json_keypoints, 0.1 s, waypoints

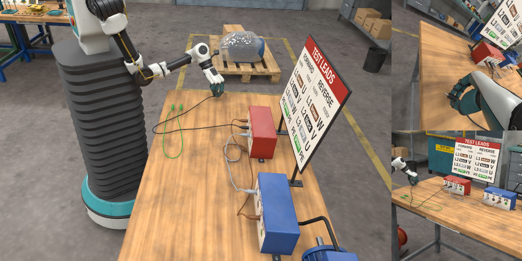R 457 -324 34, 0 0 -100, 26 -97 0, 9, tips 14 34 125, 24 57 126, 6 58 125, -9 40 60, -21 40 54. Base. Camera -311 -1366 780, 42 67 -61, 86 -51 2
{"arm": {"points": [456.4, -324.8, 153.7, 452.9, -310.4, 33.7, 460.4, -338.3, 33.6], "thumb": [14.4, 33.8, 124.7], "index": [24.0, 56.8, 126.0], "middle": [6.4, 58.5, 125.0], "ring": [-9.5, 40.2, 60.2], "little": [-20.7, 39.7, 54.3]}, "base": [0.0, 0.0, 0.000]}

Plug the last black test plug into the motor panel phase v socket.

{"arm": {"points": [420.3, -389.1, 188.8, 419.4, -378.7, 68.8, 422.1, -398.5, 68.8], "thumb": [16.6, 49.0, 120.0], "index": [22.6, 49.0, 123.6], "middle": [6.0, 53.6, 122.9], "ring": [-9.5, 40.2, 58.8], "little": [-20.6, 39.8, 52.7]}, "base": [-0.1, 0.1, 0.000]}
